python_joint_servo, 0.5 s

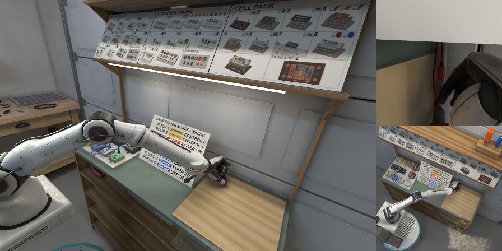R joints 42 57 67 -82 -23 17, 767 -564 15, 34 -69 -64, 90 44 0, 0, tips 24 51 154, 26 79 156, 9 62 100, -14 57 89, -30 57 80. Torso joints 489. Base. Camera 6 -764 662, 77 49 -40, 56 -83 6
arm.servo_j([0.737, 0.999, 1.163, -1.423, -0.399, 0.302])
arm.gripper.move(0.000)
arm.move_thumb(0.024, 0.051, 0.154)
arm.move_index(0.026, 0.079, 0.156)
arm.move_middle(0.009, 0.062, 0.100)
arm.move_ring(-0.014, 0.057, 0.089)
arm.move_little(-0.030, 0.057, 0.080)
torso.move(0.489)
base.move(0.000, 0.000, 0.000)

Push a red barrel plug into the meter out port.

arm.servo_j([0.738, 0.986, 1.171, -1.419, -0.401, 0.301])
arm.move_thumb(0.026, 0.063, 0.149)
arm.move_index(0.028, 0.069, 0.151)
arm.move_middle(0.009, 0.062, 0.092)
arm.move_ring(-0.014, 0.059, 0.081)
arm.move_little(-0.030, 0.058, 0.075)
